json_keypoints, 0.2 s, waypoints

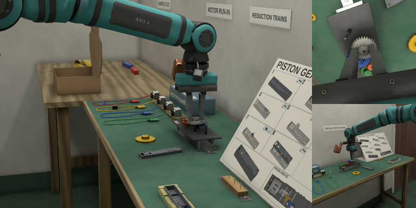R 339 -665 82, 0 0 -100, -7 100 0, 22. Base. Camera -932 -384 439, 96 -13 -24, -13 -99 0
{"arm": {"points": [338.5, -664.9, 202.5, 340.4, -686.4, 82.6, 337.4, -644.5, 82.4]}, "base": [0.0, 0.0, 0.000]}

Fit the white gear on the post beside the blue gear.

{"arm": {"points": [338.3, -664.7, 196.4, 339.9, -680.8, 76.5, 337.7, -649.8, 76.4]}, "base": [0.1, 0.1, 0.000]}
